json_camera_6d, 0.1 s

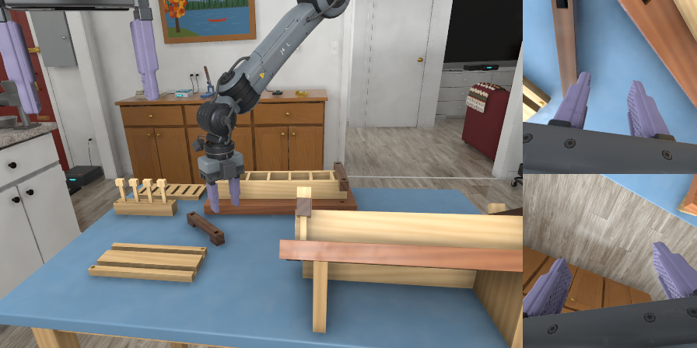R -162 -79 317, 5 93 37, 89 -21 41, 94. L -88 71 793, 5 93 37, 84 -24 48, 44. Base. Camera 1263, -5 -93 -37
{"right": {"position": [-0.162, -0.079, 0.317], "rotation": [-0.462, -0.308, 0.832, 0.886, -0.208, 0.415], "gripper": 0.094}, "left": {"position": [-0.088, 0.071, 0.793], "rotation": [-0.536, -0.287, 0.794, 0.843, -0.237, 0.483], "gripper": 0.044}, "base": [0.000, 0.000, 0.000]}

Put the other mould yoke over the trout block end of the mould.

{"right": {"position": [-0.162, -0.079, 0.317], "rotation": [-0.462, -0.308, 0.832, 0.886, -0.209, 0.414], "gripper": 0.094}, "left": {"position": [-0.127, 0.088, 0.785], "rotation": [-0.611, -0.263, 0.746, 0.790, -0.263, 0.554], "gripper": 0.044}, "base": [0.000, 0.000, 0.000]}
